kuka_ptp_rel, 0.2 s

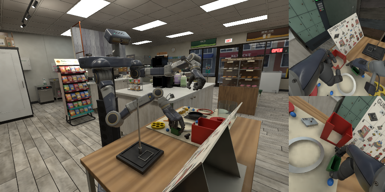R joints 24 38 -52 92 5 -88 52, 565 -137 942, 3 8 -100, 94 -34 0, 52, tips 15 10 125, 23 77 125, 6 77 125, -10 40 62, -21 40 56. L joints 10 94 -72 43 105 -71 0, 626 -41 1161, -29 -30 -91, -76 65 3, 13, tips 17 -27 106, 18 -67 107, 6 -44 74, -10 -40 66, -21 -39 60. Torso joints 632. Base. Camera 769 -852 1314, -49 84 -22, 87 49 -4

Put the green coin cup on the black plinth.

R: GRIP(36.7)
R: SET_ring({ring_x 0.0, ring_y -0.1, ring_z -1.8})
R: SET_little({little_x 0.8, little_y 1.1, little_z -1.6})
